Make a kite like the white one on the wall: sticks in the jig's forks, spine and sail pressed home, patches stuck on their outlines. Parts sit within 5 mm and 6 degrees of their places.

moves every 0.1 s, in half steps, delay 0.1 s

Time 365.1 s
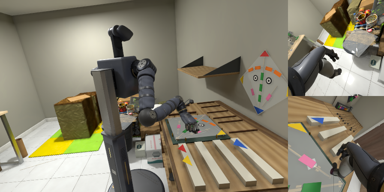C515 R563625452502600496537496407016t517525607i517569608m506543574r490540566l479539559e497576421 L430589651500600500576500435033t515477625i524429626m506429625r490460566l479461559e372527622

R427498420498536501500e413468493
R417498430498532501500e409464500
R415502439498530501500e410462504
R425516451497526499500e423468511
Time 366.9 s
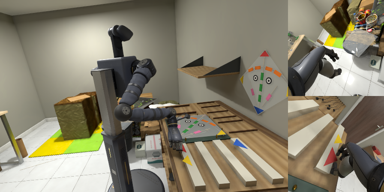C515 R537636429501600495501495400012t517528607i517566608m506543574r490540566l479539559e466566424 L430589651500600500576500435033t515477625i524429626m506429625r490460566l479461559e372527622

Ri501497500
Rt501501500
R500498500t501502500
R500496500t500499499i500498499
R500492500t500499499m500500497r500501498l500500498e503494494
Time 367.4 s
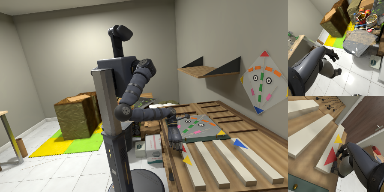C515 R537636429501600495501495400008t517530607i518563608m506543574r490540566l479539559e466567424 L430589651500600500576500435033t515477625i524429626m506429625r490460566l479461559e372527622

R500492500t500501499i500497499r500500497
R500492500m500500497r500500497l500500497
R500490500m500500497r500500497
R500488500t500503499r500501498l500501498
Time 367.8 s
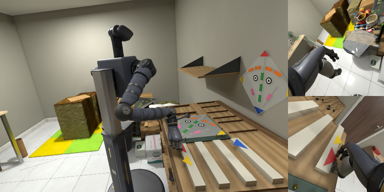C515 R537635429500600496501496400007t517530607i518561608m506543571r490540563l479539557e467566423 L431589651500600500576500435033t515477625i524429626m506429625r490460566l479461559e372527622

R500484500
R500478500i500499498
R500472500m500500501
R501464502499498498500r500500501l500500501
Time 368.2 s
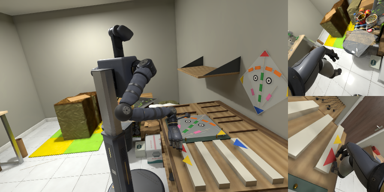C515 R537635429500600496501496400007t517531609i518561610m506543569r490541561l478540555e467566423 L431589651500600500576500435033t515477625i524429626m506429625r490460566l479461559e372527622

R502460511500488500500i500499499m500500502
R509466516500472500500r500500502l501499502e503466473
R524480525500446500500m500500502e511450459
R535494535501424502500e496458474
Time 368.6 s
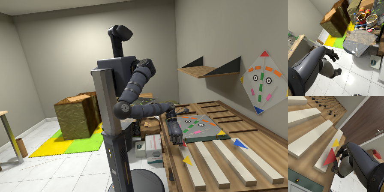C515 R538627431501600495511495401005t517533606i518561608m506543570r490541562l478540556e467561420 L430589652500600500576500435033t515477625i524429626m506429625r490460566l479461559e372527622

R538502545501412502500r500500501l500500501e464482510
R537502548500410500500t500499500m500500501e443498533
R537500548499408498500e447498536
R539502547502408499500r500500501e463496524
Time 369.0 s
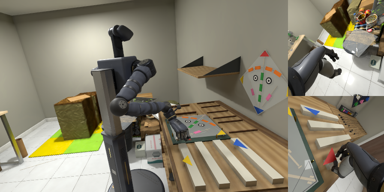C515 R546626439502600496565496424004t517533606i518561608m506543572r490541564l479539558e462556419 L431589651500600500576500435033t515477625i524429626m506429625r490460566l479461559e372527622

R542504547502408499500e487498510
R545504548502410499500e509500492
R546502550502410499500m500501501e535496473
R543502554502408499500e561494457
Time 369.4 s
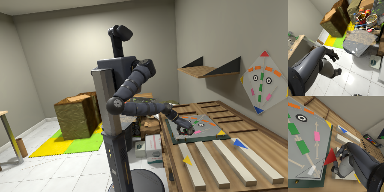C515 R555627450504600499598496481005t517532606i518561608m506543572r490541565l479539558e459556421 L430589651500600500576500435033t515477625i524429626m506429625r490460566l479461559e372527622

R543502558502408499500e585492448
R545502561502410499500e613486443
R548502567502410499500e639478444
R551502570500410500500e660474452
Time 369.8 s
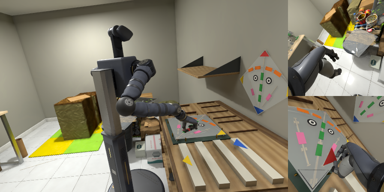C515 R564627462504600501588496546005t517532606i518561608m506544573r490541565l479539558e476554411 L430589651500600500576500435033t515477625i524429626m506429625r490460566l479461559e372527622

R554502575500410500500e662496479
R555502581501410502500e643534514
R558502587501410502500e630568547
R561500592502412499500e640558561
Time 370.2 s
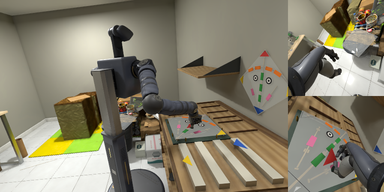C515 R575628478502600503541497591005t517532606i518561608m506544573r490541565l479539558e509555406 L431589651500600500576500435033t515477625i524429626m506429625r490460566l479461559e372527622

R563500591502418499500e651528567
R562500586500428500500
R560500578500440500500
R556500571502450499500
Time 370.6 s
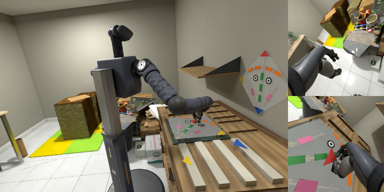C515 R588628497499600504482496598005t517532606i518561608m506544573r490541565l479539558e540562421 L431589651500600500576500435033t515477625i524429626m506429625r490460566l479461559e372527622

R554500572502458499500
R555500574502462499500e565532610
R560500578502466499500e553540626
R562500586500470500500e551528642
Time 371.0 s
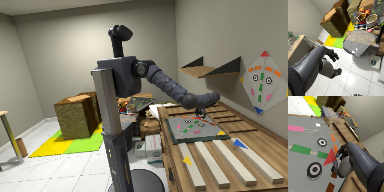C515 R600629512498600503451496587005t517532606i518561608m506544573r490541565l479539558e558567441 L430589651500600500576500435033t515477625i524429626m506429625r490460566l479461559e372527622

R564500590499472498500
R559500581499478498500
R553504571501482497500
R538514549502488499500
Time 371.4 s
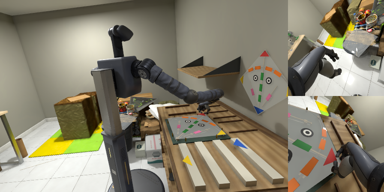C515 R613629529497600503434496575005t517532606i518561608m506544573r490541565l479539558e569568471 L431589651500600500576500435033t515477625i524429626m506429625r490460566l479461559e372527622

R521530527500494500500
R507530508
R503514501499500498500
hold
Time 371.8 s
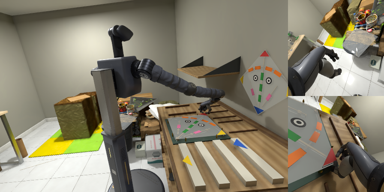C515 R618634537496600503429495570005t517532606i518561608m506544573r490541565l479539558e573562491 L431589651500600500576500435033t515477625i524429626m506429625r490460566l479461559e372527622

hold
R503500498502500496500
R504500500506498494500
R502504499
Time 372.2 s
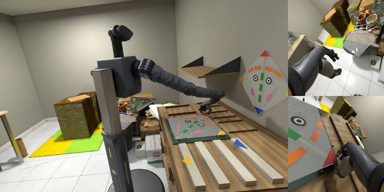C515 R618634536498600503429496570005t517532606i518561608m506544573r490541565l479539558e573563490 L430589651500600500576500435033t515477625i524429626m506429625r490460566l479461559e372527622

R502508499
R500510500
R501506502
R500504500
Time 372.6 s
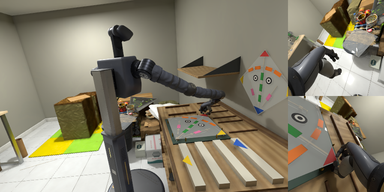C515 R619636536499600505428496570005t517532606i518561608m506544573r490541565l479539558e573563491 L431589651500600500576500435033t515477625i524429626m506429625r490460566l479461559e372527622

R500502500i500501500
Rm500500501r500500501l500500502
hold
Rt500495502i499505500l500500501
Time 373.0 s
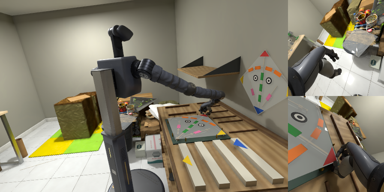C515 R619636536499600505428496570006t517532606i518562608m506544573r490541565l479539559e573563491 L431589651500600500576500435033t515477625i524429626m506429625r490460566l479461559e372527622

Rt500493501i499506500
Rt500492501
Rt500494500
Rt500498500
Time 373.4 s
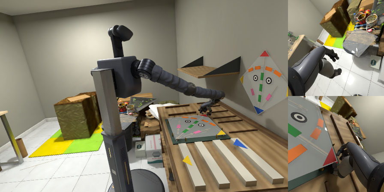C515 R619636537500600505428496570015t517525607i517567608m506544574r490541566l478539560e573563491 L430589651500600500576500435033t515477625i524429626m506429625r490460566l479461559e372527622

hold
R501498502t500502499
R502498503
R503498505t500502500
R504500502t500501500
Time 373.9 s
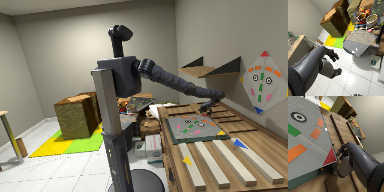C515 R619636537499600505429496570016t517525606i517568608m506544574r490541566l478539560e573562492 L430589651500600500576500435033t515477625i524429626m506429625r490460566l479461559e372527622

hold
hold
hold
R497494499
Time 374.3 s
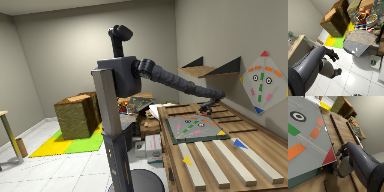C515 R620636537500600505428496570015t517526606i517568608m506544574r490541566l478539560e573561493 L431589651500600500576500435033t515477625i524429626m506429625r490460566l479461559e372527622

R495490496
R484496481496502500500
R477504472492502502500
R481510479
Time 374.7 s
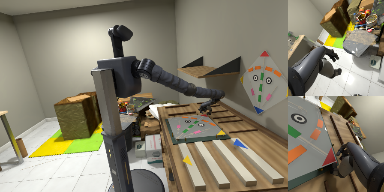C515 R617635535499600503429498570015t517526606i517568608m506544574r490541566l478539560e571566484 L431589651500600500576500435033t515477625i524429626m506429625r490460566l479461559e372527622

R493510492
R498508501
hold
R498500501
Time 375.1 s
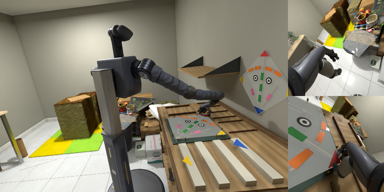C515 R616636533499600502429498571015t517526606i517568607m506544574r490541566l478539560e571566484 L430589651500600500576500435033t515477625i524429626m506429625r490460566l479461559e372527622

R498494504
R491492512507500508500
R484494521512500512500
R487502517510500508500
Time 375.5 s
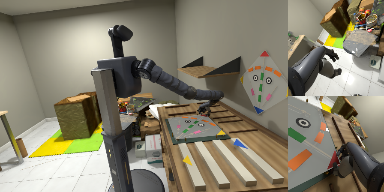C515 R615636534497600503429495570015t517526606i517568608m506544574r490541566l478539560e571567484 L431589651500600500576500435033t515477625i524429626m506429625r490460566l479461559e372527622

R495508508
R500508500501500502500
hold
hold
